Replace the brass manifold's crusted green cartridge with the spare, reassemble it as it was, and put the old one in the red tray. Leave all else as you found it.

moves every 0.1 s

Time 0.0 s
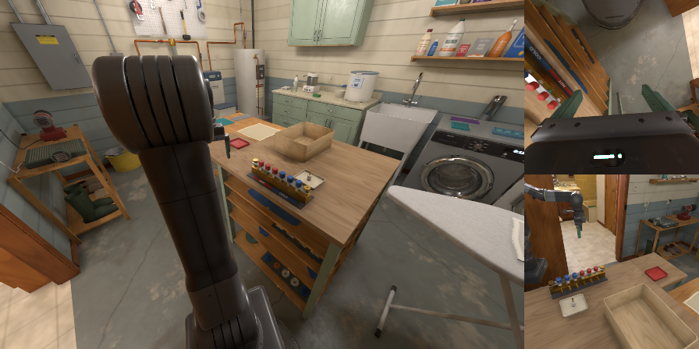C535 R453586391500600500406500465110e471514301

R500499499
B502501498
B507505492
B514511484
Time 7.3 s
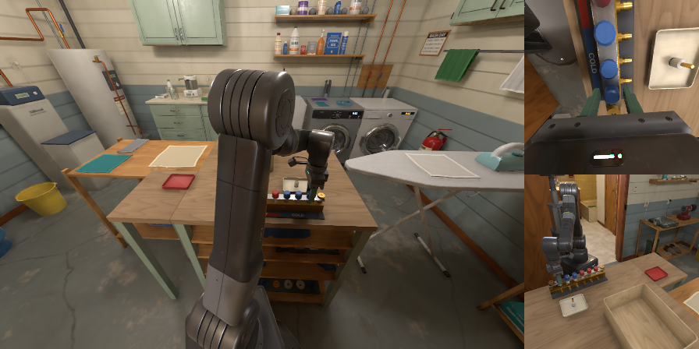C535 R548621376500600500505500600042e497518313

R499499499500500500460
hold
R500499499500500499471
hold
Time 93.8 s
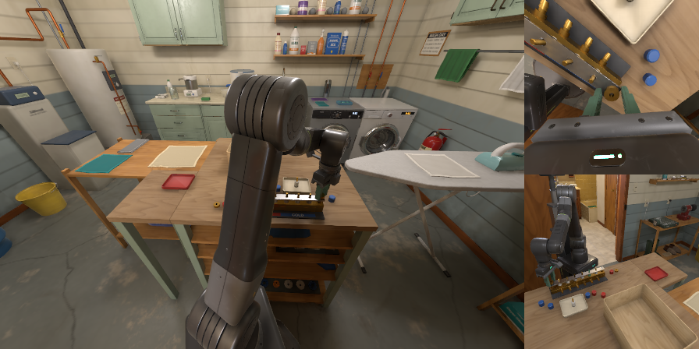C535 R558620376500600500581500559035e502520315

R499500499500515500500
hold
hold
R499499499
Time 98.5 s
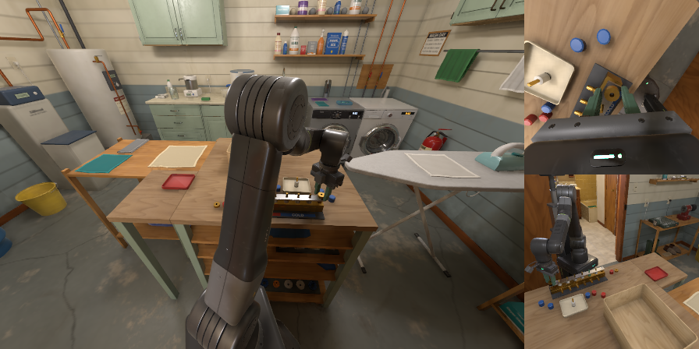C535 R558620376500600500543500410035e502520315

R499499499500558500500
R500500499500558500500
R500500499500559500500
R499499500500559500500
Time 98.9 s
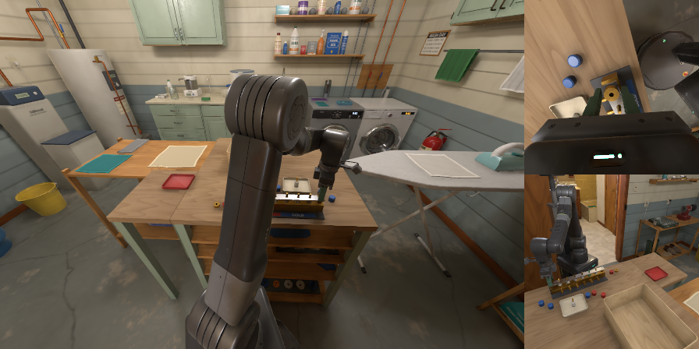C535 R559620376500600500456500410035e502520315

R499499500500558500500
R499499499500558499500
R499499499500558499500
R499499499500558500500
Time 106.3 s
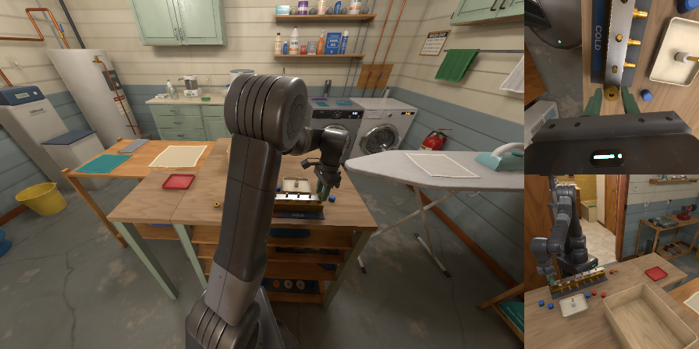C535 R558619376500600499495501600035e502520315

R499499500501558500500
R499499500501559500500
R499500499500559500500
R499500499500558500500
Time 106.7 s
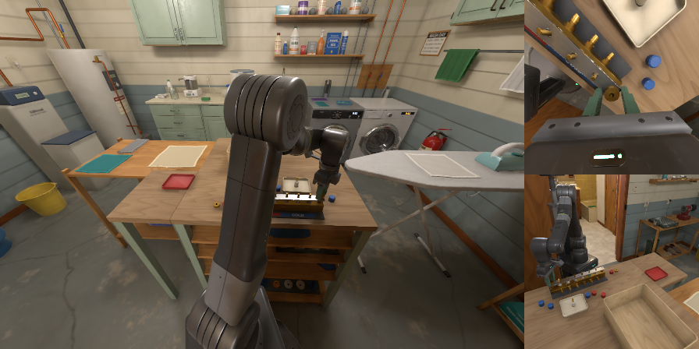C535 R558619376500600500575500566035e502520315

R500499499500558500500
R500499499500551500465
R499499500500529500500
hold
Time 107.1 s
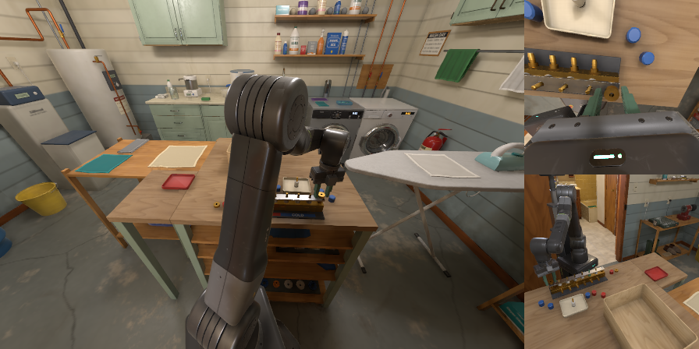C535 R558619376500600500599500513035e502520315

hold
hold
hold
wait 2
R499499499500475500500
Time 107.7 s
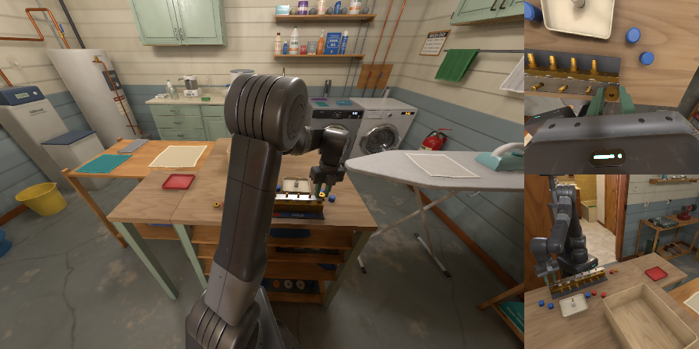C535 R558619376500600500599500513027e502520315

R499499499500450500500
R499499499500443500500
R499499499500442500500
R499499499500442500500
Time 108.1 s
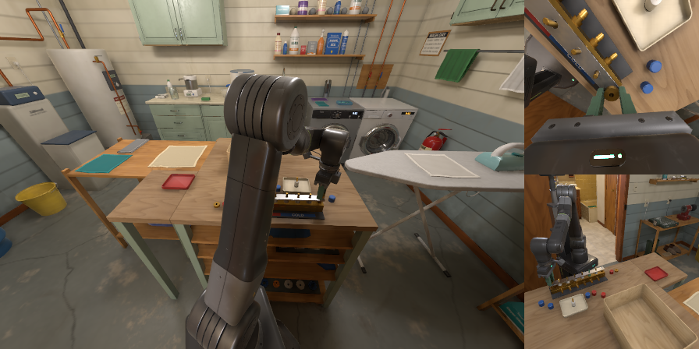C535 R558619376500600500549500587027e502520315

R499499499500442500500
R499499499500441500500
R500498499500441500500
R500498500500442500500
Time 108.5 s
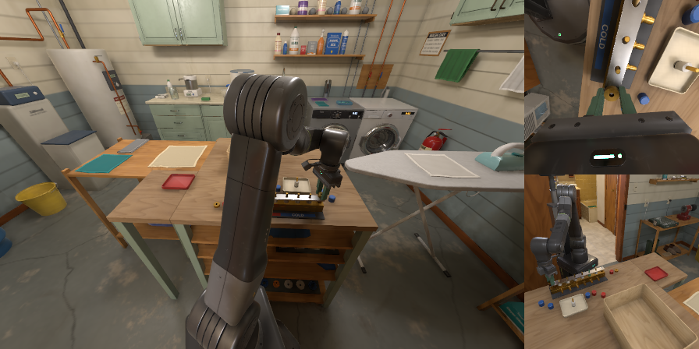C535 R558619376500600500462500592027e501520315

R500498500500442500500
R499498500500442500500
R499498500500442500500
R499498500500441500500
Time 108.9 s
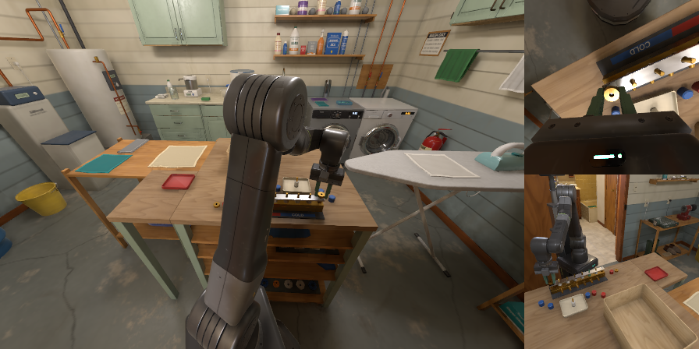C535 R558619376500600500404500528027e501520315

R499498500500441500500
R499498500500442500500
R499497500500442500500
R499497500500441500500
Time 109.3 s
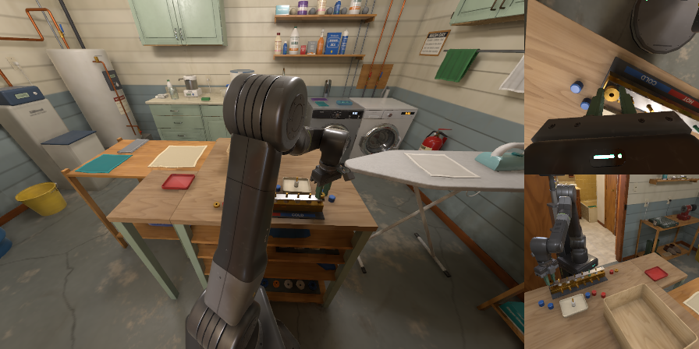C535 R559619376500600500418500443027e501520315

R498497500500441500500
R498497500500442500500
R498497500500442500500
R498497500500442500500
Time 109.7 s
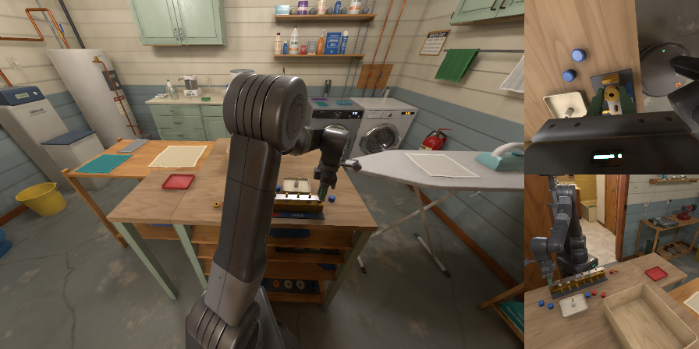C535 R559619376500600500493500400027e501520314

R498497500499442500500
R498496500499441500500
R498498499500445501500
R499499499501467501500
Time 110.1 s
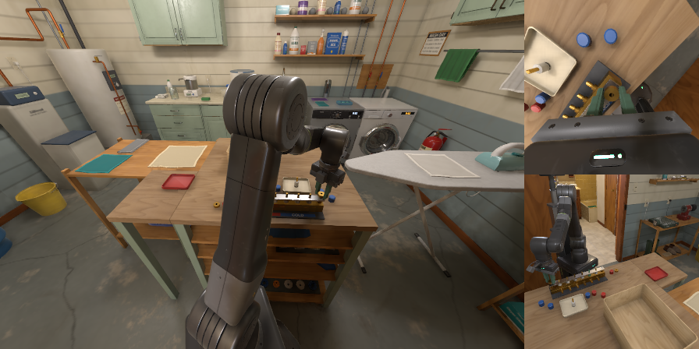C535 R558618376500600500569500427027e501520315

R499499499500489500500
hold
hold
R499492499
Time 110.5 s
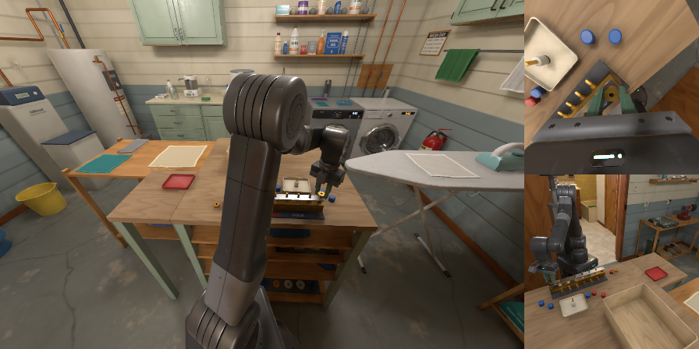C535 R559618376501600500572499430027e501520315

R502485499500503500500
R519484499501516500500
R537491498500529500500
R541508497500535500500
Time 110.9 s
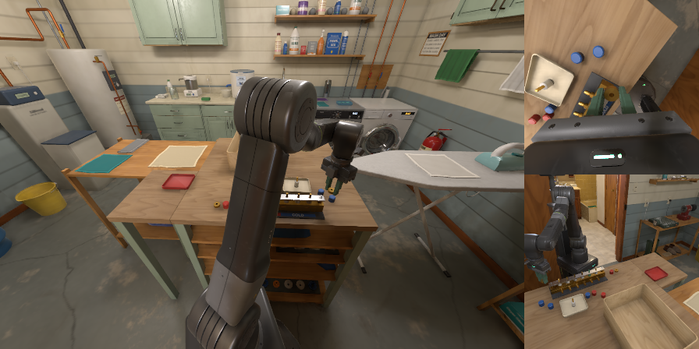C535 R570613376500600500547500412027e505521316

R534524498500536500500
R519537499500536499500
R506545499500534499500
R499540499500521499500
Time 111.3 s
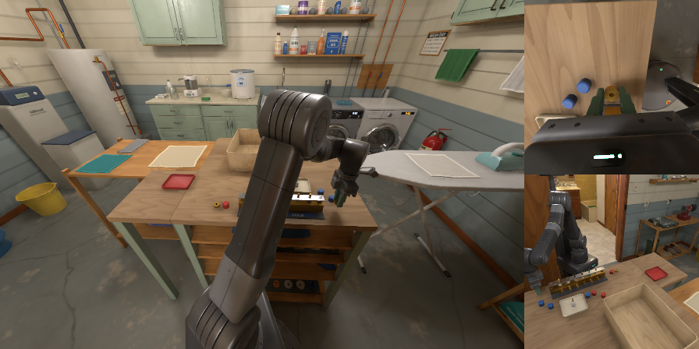C535 R577631375500600500497500400027e514527322

R499529499
R499517499
R499509499500500500512
hold
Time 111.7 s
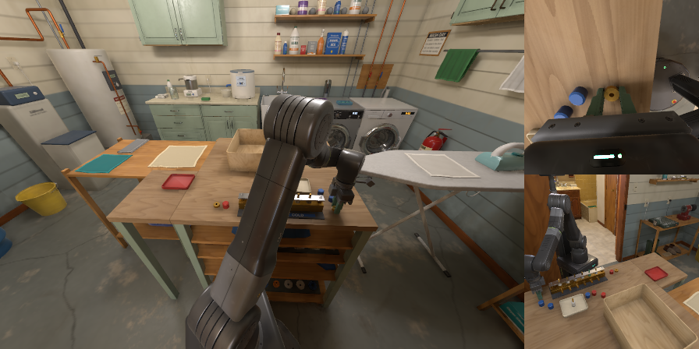C535 R577638375500600500495500400027e516529325

R499500499
hold
hold
hold
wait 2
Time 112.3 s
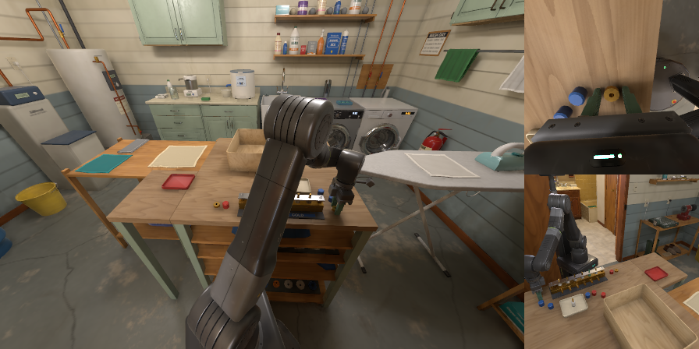C535 R577638375500600500495500400039e516529326

R499482499
R499464499500500500507
R499454500
R497453500
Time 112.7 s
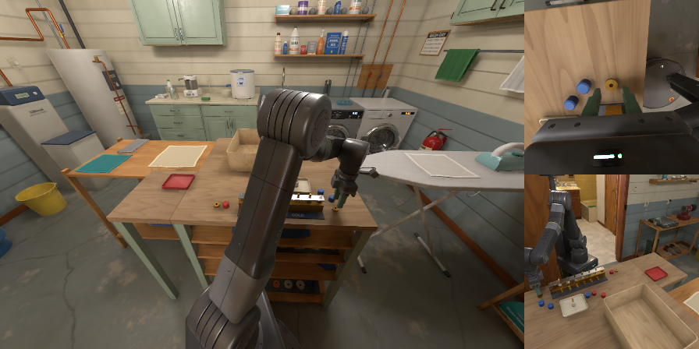C535 R577628375500600500495500400039e513526321

R485458500
R471467501
R459481501
R452494501
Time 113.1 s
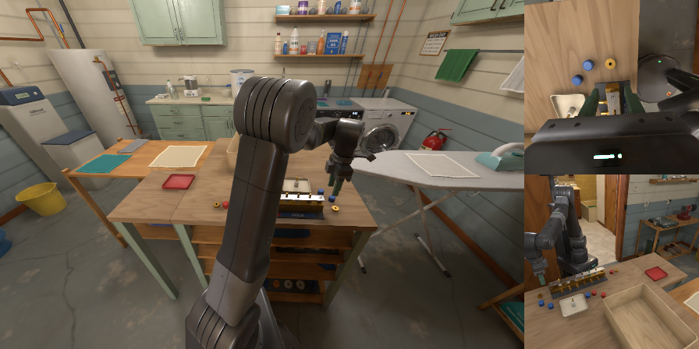C535 R565611376500600500495500400046e503520314

R450499502
R450500502
R450500502
R449499501
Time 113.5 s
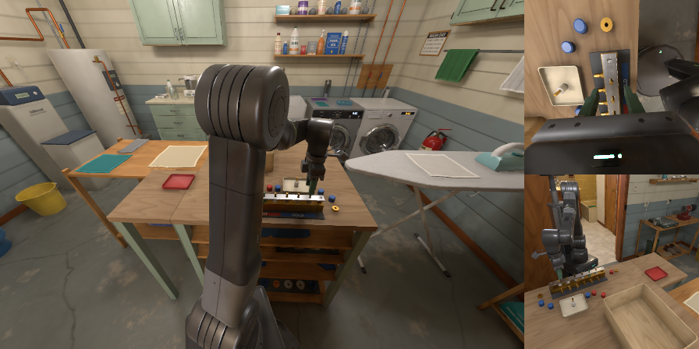C535 R543611377501600499495500400046e493516308

R449499501
R451500501
R460502501
R471504501
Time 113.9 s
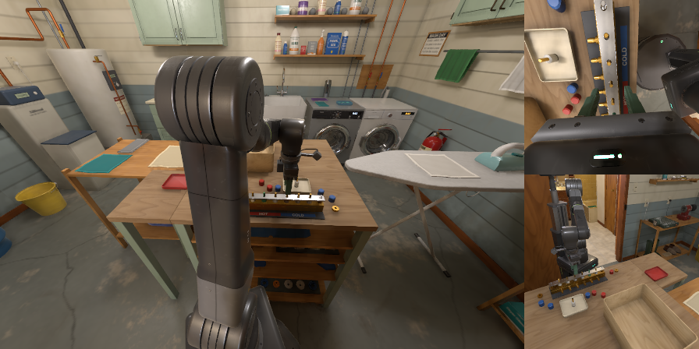C535 R523611377501600499495499400046e486514302

R485503500
R495501500
hold
hold
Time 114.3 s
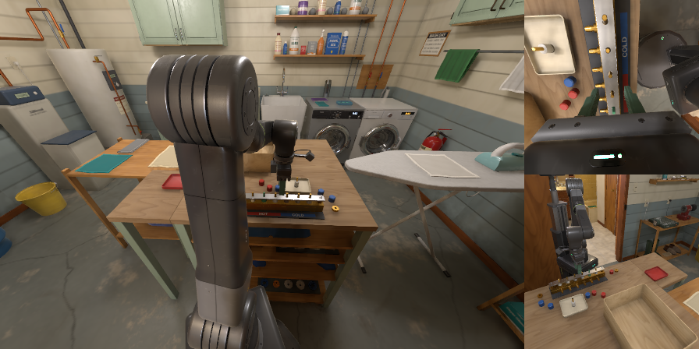C535 R519612378500600499495500400046e485514302

R500499499
hold
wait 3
R501516499
R501530499501500500500
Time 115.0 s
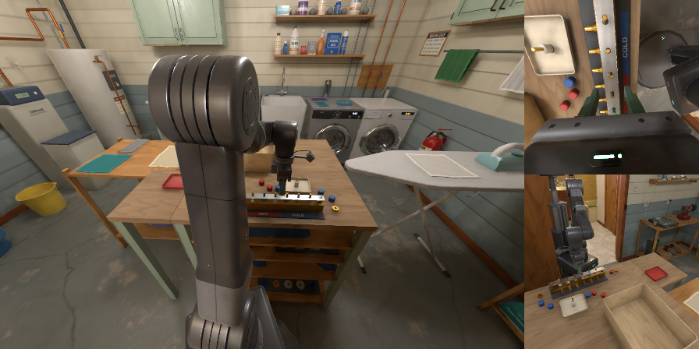C535 R519615378500600500495500400046e485514303

R500525500
R500512500
R499505499
hold
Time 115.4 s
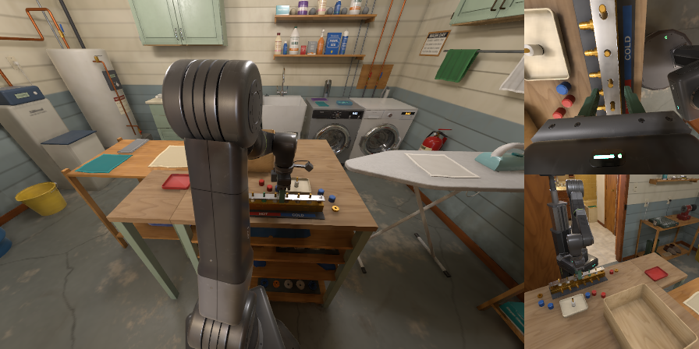C535 R519623378500600500495500400046e486515306

hold
R500499500500500500460
R500499500500500500460
R500499499500500500460
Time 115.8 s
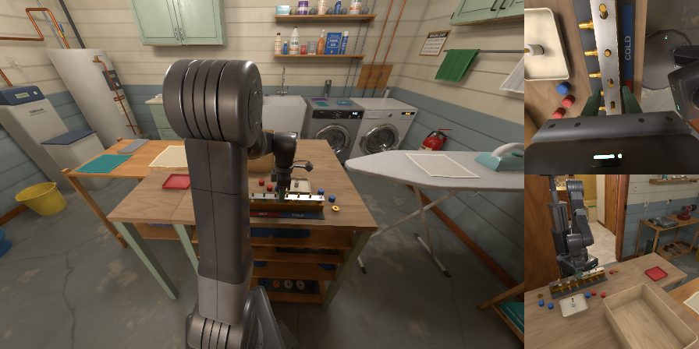C535 R519622378500600500495500400030e486515306

R500499499500500500460
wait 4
R499499499
hold
hold
R499481499
R496466501
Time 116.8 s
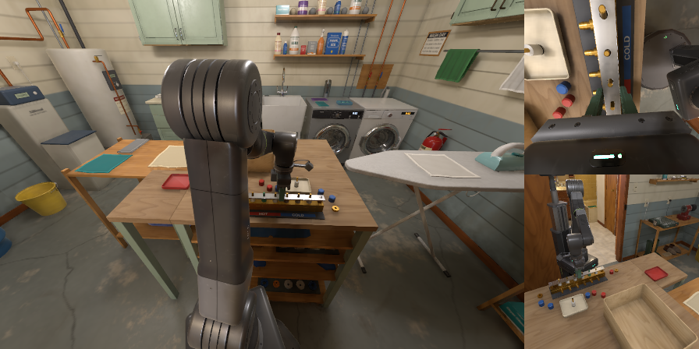C535 R519620378500600500495500400030e486515304

R480469508
R461483517
R452493521
R451498522
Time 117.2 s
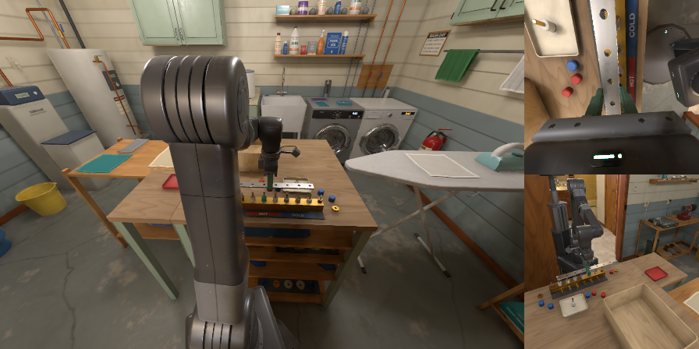C535 R505611384500600500495500400030e482514303

R451499522
R450499521
R450499521
R451499522
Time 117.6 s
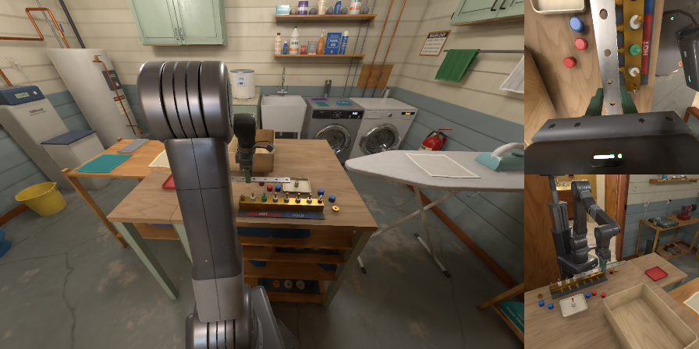C535 R484611394500600500495500400030e476516309

R451499522
R452501521
R459513518
R468528514
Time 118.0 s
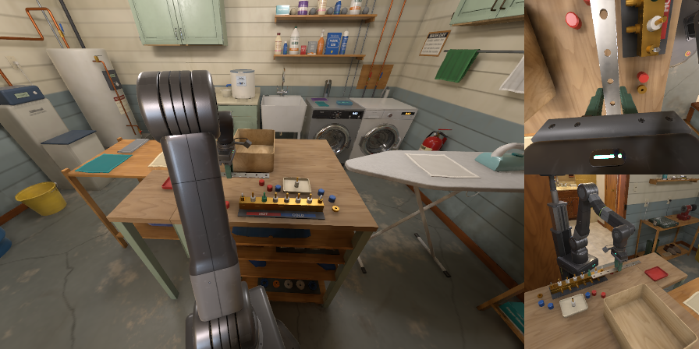C535 R465613403500600500495500400030e469519318

R482541508
R495547502
R501541499
R501529498
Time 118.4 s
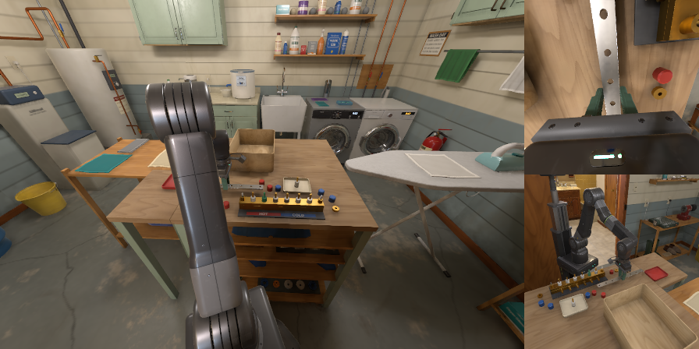C535 R459631406500600500495500400030e465524328

R501516499
R501509499500500500516
R501503499
hold
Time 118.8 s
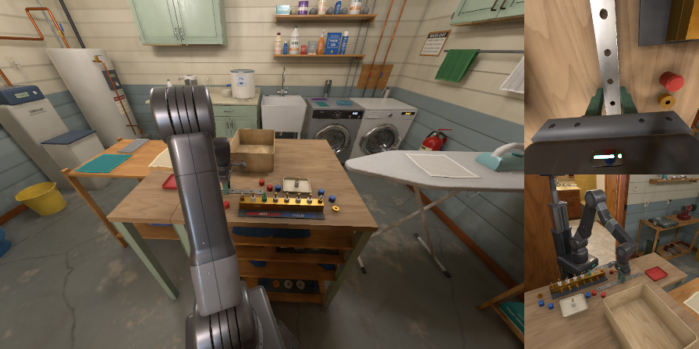C535 R459639406500600500495500400030e464526330

hold
hold
hold
hold
hold
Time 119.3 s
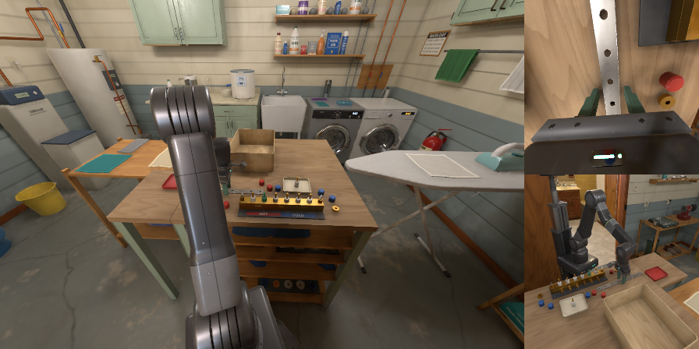C535 R459639406500600500495500400046e465526331

R500483499
R500464499500500500491
R500452498
R502450497
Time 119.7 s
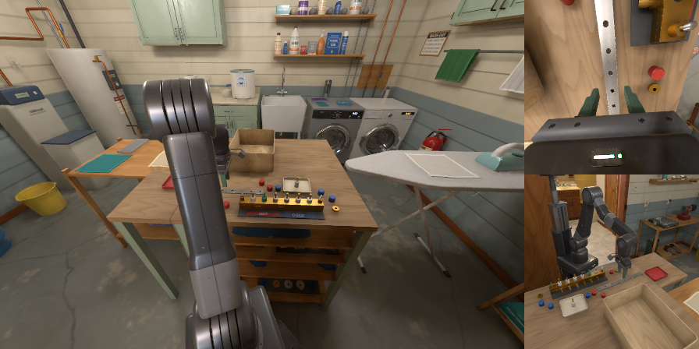C535 R459623405500600500495500400044e466522324

R515457490
R529468482
R539482475
R544494471
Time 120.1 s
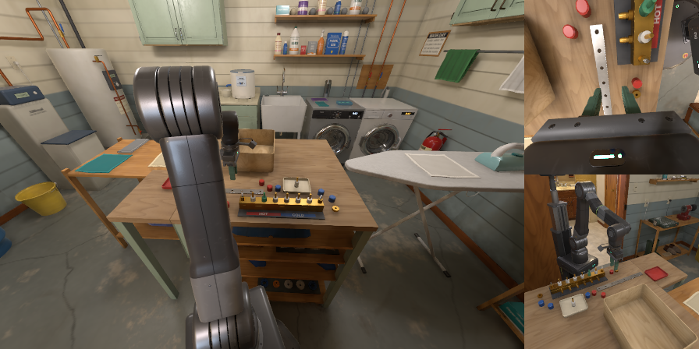C535 R472611397500600500495500400037e472517313

R546499471
R546500471
R546500470
R544500471
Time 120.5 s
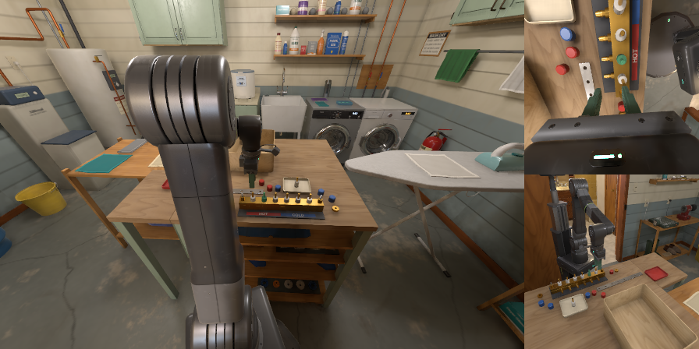C535 R490611386499600500495500400037e479514302

R536502477
R525505484
R512504492
hold
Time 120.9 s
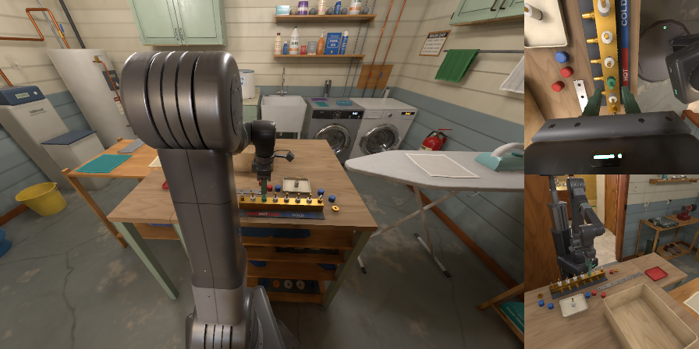C535 R502613379500600500495500400037e481513298

hold
hold
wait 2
R500500500
hold
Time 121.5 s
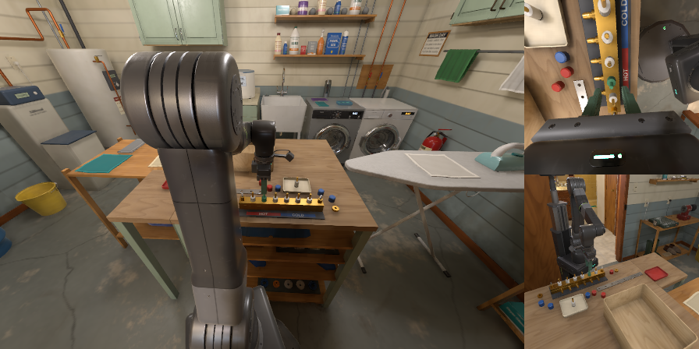C535 R502613379500600500495500400037e481513298

hold
hold
R499522499
R500541499
R500533500
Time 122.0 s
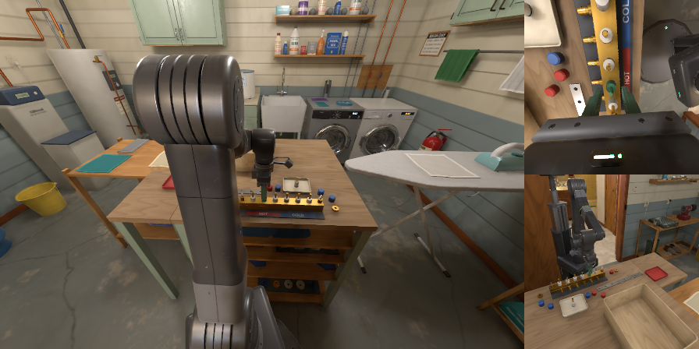C535 R502622379500600500495500400037e481514303

R500515500
R500505499
hold
hold
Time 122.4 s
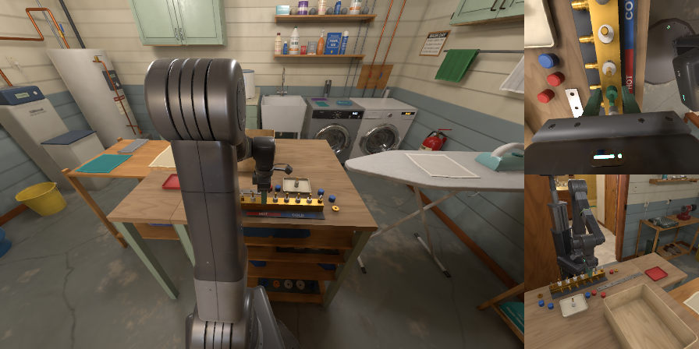C535 R502626379500600500495500400037e481515306

R499499499501500500463
hold
hold
R500500500
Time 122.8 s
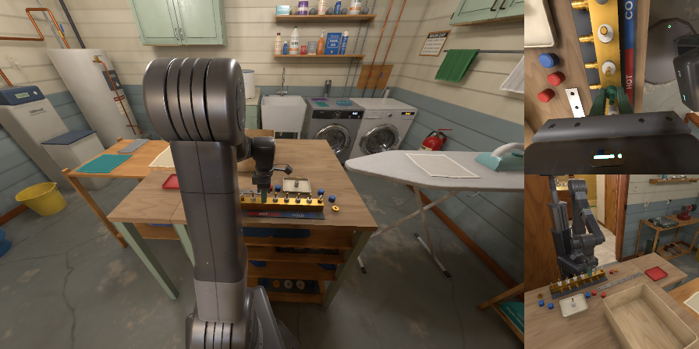C535 R502626379500600501495501400019e481515305

hold
hold
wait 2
R500487499
R499474500
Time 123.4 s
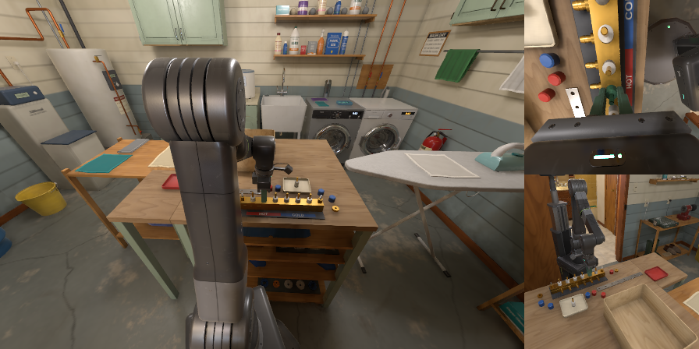C535 R502624379500600500495500400019e481514304

R492463502
R483461506
R470473512
R458489517499500500500
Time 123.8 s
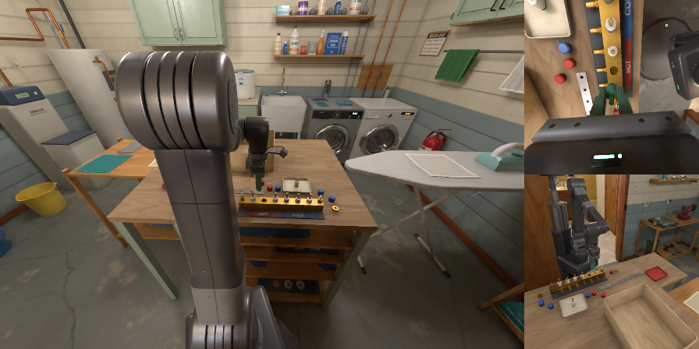C535 R495609382500600501495501400019e479513299

R453497520
R453499520
R453500520
R452500520
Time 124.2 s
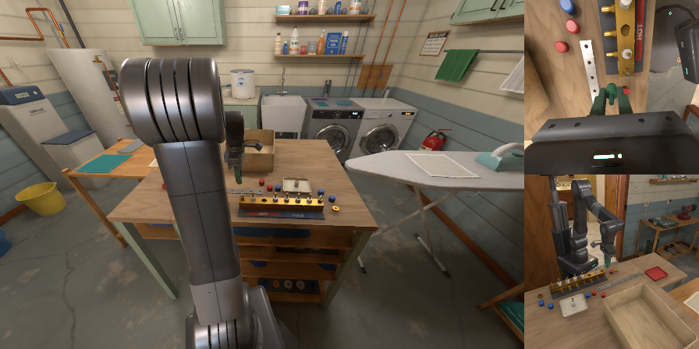C535 R474609391501600500495500400019e474515305

R452500519
R453500519
R454500520
R454500520
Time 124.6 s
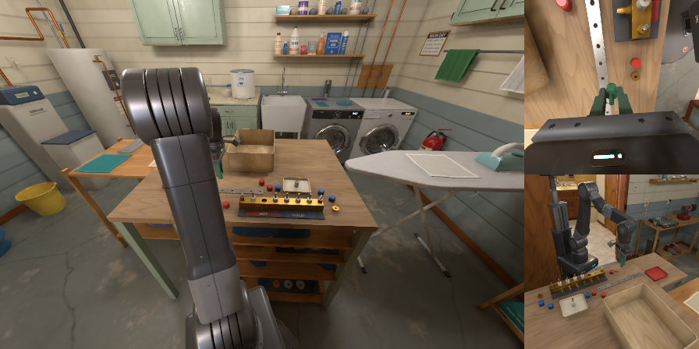C535 R453609400501600500495500400019e467518315

R453499519
R453499519
R453499519
R453500519
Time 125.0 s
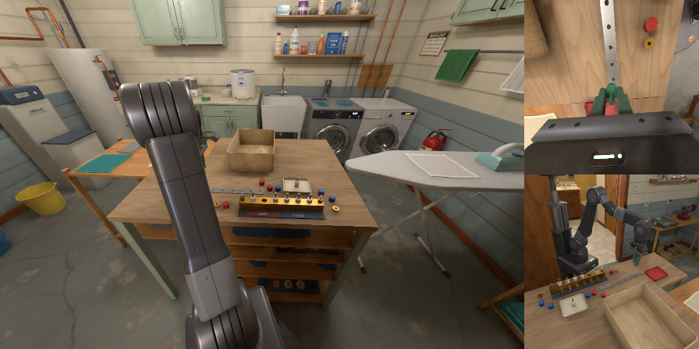C535 R432609409501600500495500400019e457524324

R454500519
R454499519
R454499519
R455502519
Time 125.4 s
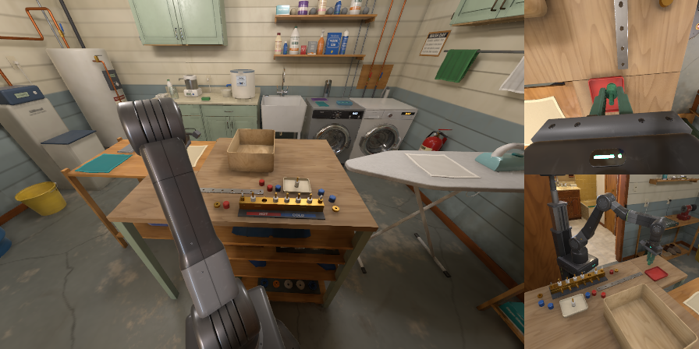C535 R411609418501600500495500400019e445533334

R460513517
R468524513
R482528507
R495525502
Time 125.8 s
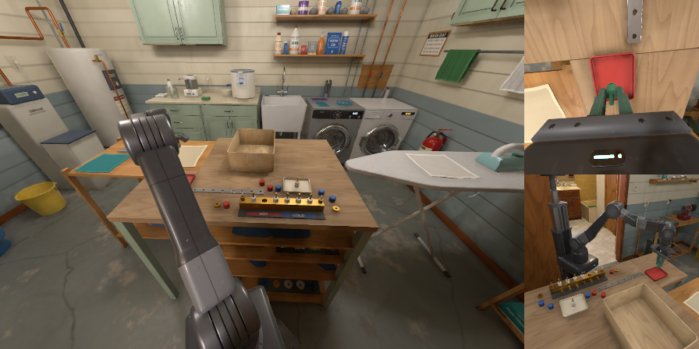C535 R397618424501600500495500400019e436543341

R501514499
R502503499
hold
hold
